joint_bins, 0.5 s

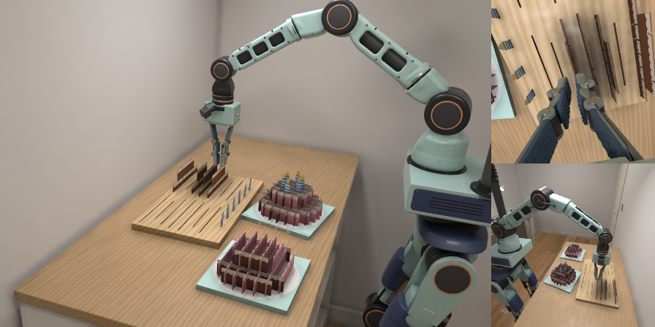R joints 10 52 12 72 -11 57 -84, 642 -36 118, 0 0 -100, 100 -6 0, 10. Torso joints 433. Base. Camera 212 1281 669, 24 -90 -37, -96 -28 6

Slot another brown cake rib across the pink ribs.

130 131 128 125 127 128 123 18 128 128 128 128
